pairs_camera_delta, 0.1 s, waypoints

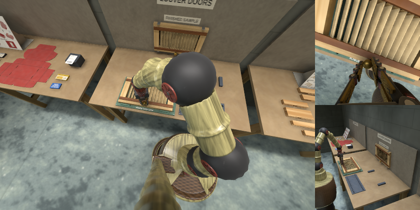R -107 -20 848, 0 40 91, 98 -20 9, 28. Base. Head 11 66. Camera 850, 0 -40 -91

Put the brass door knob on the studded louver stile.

position x=+0 y=+1 z=+2 rotation rx=+0.1 ry=+0.0 rz=+0.0 grip=-28 | base forward=+0 left=+0 turn_left=+0.0 | head pan=-0.5 tilt=-0.3
